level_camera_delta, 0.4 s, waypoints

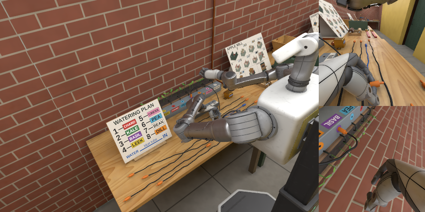R 255 743 1376, -13 10 99, -99 -9 -13, 11, tips 17 31 122, 18 71 123, 7 47 80, -11 44 71. L 304 995 1085, 42 80 -43, -75 4 -66, 4, tips 16 -30 121, 20 -54 123, 7 -47 71, -11 -45 63. Base. Camera 1003, -7 60 80, 99 12 0

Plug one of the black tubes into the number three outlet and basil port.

R500500500500500500501t500500500i500500500m500500500r500500500 L493488502501499502496t502477492i505519486m500499497r500498498 B500500500
